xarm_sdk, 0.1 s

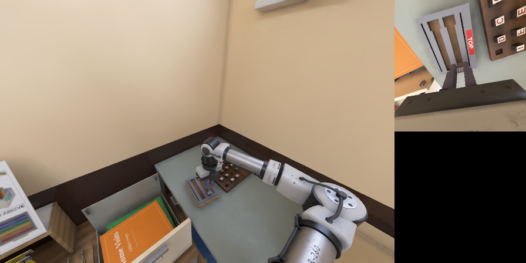R 677 133 886, 0 0 -100, 75 -66 0, 17. Base. Camera 255 32 1425, 82 30 -49, 35 -94 0
arm.set_servo_cartesian([677.3, 132.7, 886.1, -179.9, 0.0, 48.7])
arm.set_gripper_position(131)
base.move(0.0, 0.0, 0.0)

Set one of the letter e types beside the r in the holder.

arm.set_servo_cartesian([674.7, 135.4, 885.6, -179.7, -0.1, 48.8])
arm.set_gripper_position(0)
base.move(0.1, 0.0, 0.0)
